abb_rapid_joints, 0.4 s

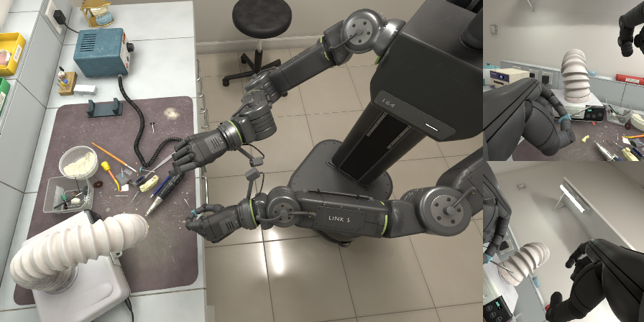R joints 31 36 -15 117 -13 -63 22, 620 -326 229, 69 -47 -55, 66 10 74, 26, tips 13 13 91, 13 67 93, 5 36 63, -8 34 56, -18 33 50. L joints 77 -12 -82 48 23 -22 105, 658 -264 153, 19 -80 -56, -95 0 -32, 0, tips 14 -29 90, 16 -45 91, 5 -37 56, -8 -34 50, -18 -34 45. Torso joints 613. Camera 720 -81 753, -35 -27 -90, -63 78 1
T_ROB_R: MoveAbsJ [31.0,35.7,-15.5,117.0,-12.6,-63.4,22.1], vmax, fine, tool0;
T_ROB_R: g_MoveTo 25.8;
T_ROB_R: Set_thumb [13.3,13.0,91.1];
T_ROB_R: Set_index [13.3,66.6,92.6];
T_ROB_R: Set_middle [5.4,36.3,62.6];
T_ROB_R: Set_ring [-8.1,33.6,55.6];
T_ROB_R: Set_little [-18.0,33.0,50.1];
T_ROB_L: MoveAbsJ [76.8,-11.6,-82.1,48.0,23.2,-22.1,104.7], vmax, fine, tool0;
T_ROB_L: g_MoveTo 0.0;
T_ROB_L: Set_thumb [14.3,-29.2,90.1];
T_ROB_L: Set_index [15.6,-45.5,91.5];
T_ROB_L: Set_middle [5.2,-37.4,55.6];
T_ROB_L: Set_ring [-8.1,-34.4,49.9];
T_ROB_L: Set_little [-18.0,-34.1,44.8];
Set_torso [613.3];

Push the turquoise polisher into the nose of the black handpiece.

T_ROB_R: g_MoveTo 80.6;
T_ROB_R: Set_thumb [13.1,-10.4,103.2];
T_ROB_R: Set_index [17.3,88.5,103.9];
T_ROB_R: Set_middle [3.5,84.2,105.5];
T_ROB_R: Set_ring [-12.1,86.7,103.4];
T_ROB_R: Set_little [-23.8,79.7,90.0];
T_ROB_L: g_MoveTo 0.1;
T_ROB_L: Set_thumb [14.6,-31.7,89.0];
T_ROB_L: Set_index [15.7,-42.3,89.8];
T_ROB_L: Set_middle [5.2,-37.4,55.5];
T_ROB_L: Set_ring [-8.1,-34.5,49.8];
T_ROB_L: Set_little [-17.8,-34.2,44.7];
